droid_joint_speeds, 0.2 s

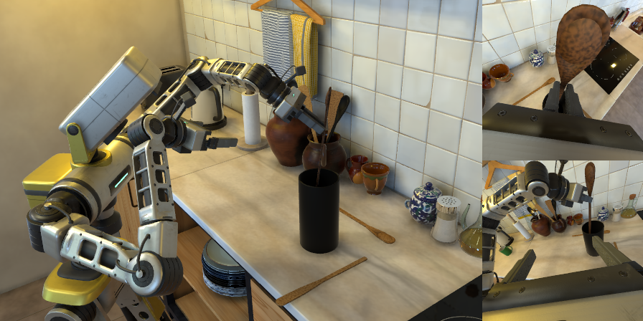R joints 82 20 -33 124 -107 83 40, 366 35 406, 44 82 -37, 85 -51 -12, 110. L joints -46 140 66 90 86 -60 49, 603 199 360, 78 -5 -63, -7 -100 -1, 13. Torso joints 432. Camera 706 -995 863, -24 87 -44, 97 23 -7

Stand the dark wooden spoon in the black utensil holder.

[-0.01, 0.01, 0.00, 0.01, 0.00, 0.00, 0.00, 0.00, -0.34, -0.08, -0.10, 0.27, -0.36, 0.18, 0.27, 1.00, 0.003]
